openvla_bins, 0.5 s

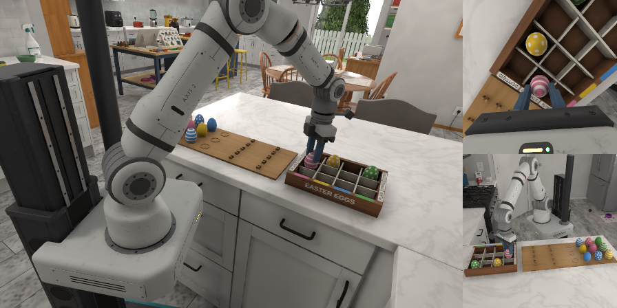R 269 5 856, -6 87 48, 23 48 -85, 36. Base. Camera 475, 6 -87 -48

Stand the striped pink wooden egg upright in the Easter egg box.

128 135 132 128 128 128 116 128 128 128
